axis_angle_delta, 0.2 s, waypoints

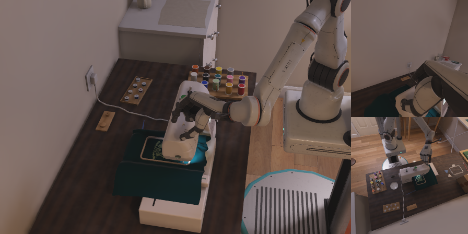R 548 321 1042, 57 8 -81, 53 -80 29, 29, tips 21 31 177, 21 102 178, 9 61 105, -14 57 94, -31 55 84. Base. Camera 372 1436 2060, 13 -75 -65, -99 -16 0

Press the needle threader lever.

position: -2.1 4.4 -2.1; rotation: -0.58 -0.74 0.34 4.5; gripper: 2.9; thumb: 0.0 0.0 0.0; index: 0.0 0.0 0.0; middle: 0.0 0.0 0.0; ring: 0.0 0.0 -0.1; little: 0.1 0.1 -0.1
base: 0.0 0.0 0.0
